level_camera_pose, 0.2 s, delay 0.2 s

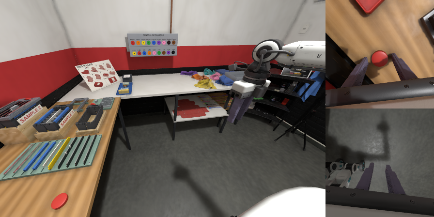R 313 300 366, 0 100 0, 93 0 37, 35. L -762 523 -130, 0 100 0, 95 0 -32, 71. Base. Head -26 34. Camera 542, 0 56 83, 100 0 0
R578575342500600500593500537035 L309631217500600500595500468071 B500500500 E500500

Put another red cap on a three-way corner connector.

L309631217500600500595500468038
